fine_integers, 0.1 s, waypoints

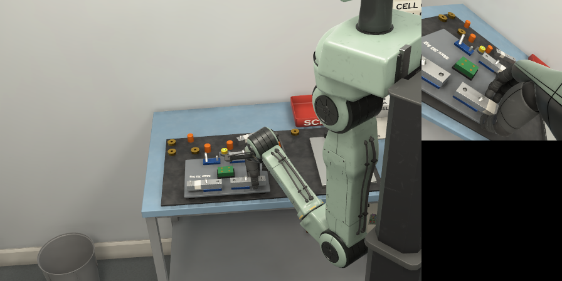R 475 -122 57, 3 1 -100, 71 -71 1, 36, tips 19 29 148, 31 84 150, 8 84 150, -13 49 79. Base. Camera -502 911 1222, 61 -54 -58, -70 -71 -8
47497,-12171,5732,28980,12016,429,3593,1929,2879,14833,3122,8359,15017,831,8404,15002,-1329,4862,7941,0,0,0

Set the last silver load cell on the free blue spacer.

47830,-12516,8289,28980,12016,430,3773,1920,2859,14834,3119,8367,15015,828,8413,14999,-1327,4863,7955,133,0,0
